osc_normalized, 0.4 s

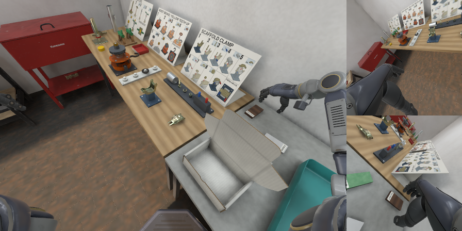R 565 -442 133, 14 -15 -98, 81 59 3, 71, tips 15 5 124, 21 89 126, 4 91 125, -12 89 122, -27 90 109. L 350 465 289, 0 0 -100, -100 0 0, 96, tips 15 12 123, 21 -106 124, 4 -106 125, -13 -107 122, -28 -104 102. Base. Head 0 50. Camera 109 0 611, 64 0 -77, 0 -100 0

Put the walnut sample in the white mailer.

[0.356, -0.021, -0.316, 0.003, 0.002, -0.028, -0.30, 0.000, -0.013, 0.001, 0.000, -0.014, 0.000, 0.000, -0.031, 0.000, 0.000, -0.008, 0.000, 0.000, -0.007, 0.002, 0.000, 0.000, 0.000, 0.000, 0.000, 0.000, -1.00, 0.000, 0.000, 0.000, 0.000, 0.000, 0.000, 0.000, 0.000, 0.000, 0.000, 0.000, 0.000, 0.000, 0.000, 0.000, 0.000, 0.000, 0.000, 0.000, 0.000]
